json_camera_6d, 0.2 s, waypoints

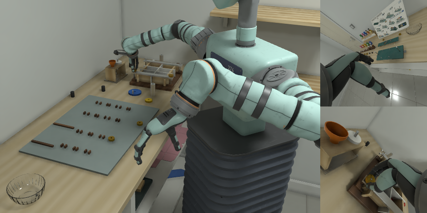R -148 -211 1935, -2 88 48, 26 -46 85, 19, tips 10 24 104, 20 55 105, 4 55 105. L -4 105 783, -2 88 48, 91 -19 38, 81, tips 13 10 103, 18 -89 104, 3 -90 105. Base. Camera 828, 2 -88 -48
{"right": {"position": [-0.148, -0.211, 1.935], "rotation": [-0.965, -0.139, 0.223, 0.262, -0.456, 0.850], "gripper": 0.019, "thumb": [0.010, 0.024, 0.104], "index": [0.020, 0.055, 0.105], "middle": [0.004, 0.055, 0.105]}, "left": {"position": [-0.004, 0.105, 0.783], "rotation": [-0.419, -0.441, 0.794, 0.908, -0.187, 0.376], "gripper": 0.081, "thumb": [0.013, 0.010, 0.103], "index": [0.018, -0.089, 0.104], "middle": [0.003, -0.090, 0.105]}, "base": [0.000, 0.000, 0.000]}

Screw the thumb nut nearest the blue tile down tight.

{"right": {"position": [-0.149, -0.212, 1.934], "rotation": [-0.947, -0.166, 0.275, 0.320, -0.447, 0.835], "gripper": 0.003, "thumb": [0.019, 0.051, 0.093], "index": [0.018, 0.044, 0.101], "middle": [0.004, 0.043, 0.100]}, "left": {"position": [-0.005, 0.105, 0.784], "rotation": [-0.419, -0.441, 0.794, 0.908, -0.187, 0.376], "gripper": 0.081, "thumb": [0.013, 0.010, 0.103], "index": [0.018, -0.089, 0.104], "middle": [0.003, -0.090, 0.105]}, "base": [0.000, 0.000, 0.000]}
